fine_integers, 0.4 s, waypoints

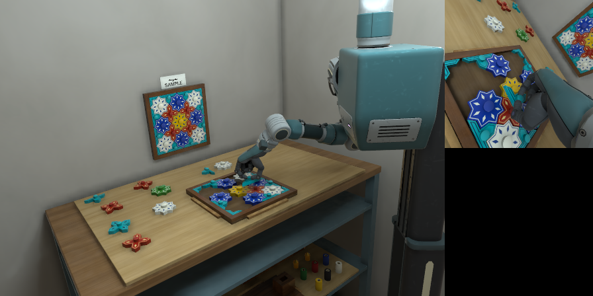R 367 -261 74, -1 -1 -100, 95 -30 0, 4, tips 18 34 106, 18 60 108, 7 45 63, -10 43 56, -22 42 51. Base. Camera 292 830 580, 14 -93 -33, -99 -12 -8
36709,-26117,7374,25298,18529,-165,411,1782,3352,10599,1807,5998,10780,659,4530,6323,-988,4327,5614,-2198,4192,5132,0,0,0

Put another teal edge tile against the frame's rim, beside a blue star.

36452,-17409,6638,24954,19169,-126,0,1782,4045,10303,1919,5298,10385,659,4532,6314,-990,4261,5628,-2153,4198,5181,12,-1,0
